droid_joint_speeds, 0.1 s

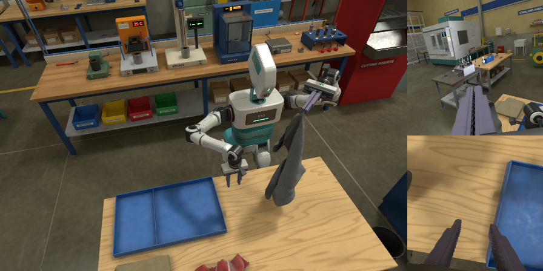R joints 112 49 -96 85 -76 101 -143, 500 -299 222, 0 0 -100, 0 -100 0, 50. L joints 125 21 -59 64 100 -59 6, 544 -21 711, 59 -79 -14, -80 -60 0, 2. Torso joints 330. Base. Camera 1239 -601 1386, -70 14 -70, 24 97 -4

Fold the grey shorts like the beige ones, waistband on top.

[0.00, 0.00, 0.00, 0.00, 0.00, 0.00, 0.00, 0.61, 0.00, 0.00, 0.00, 0.00, 0.00, 0.00, 0.00, 0.96, 0.000, 0.000, 0.000, 0.00]
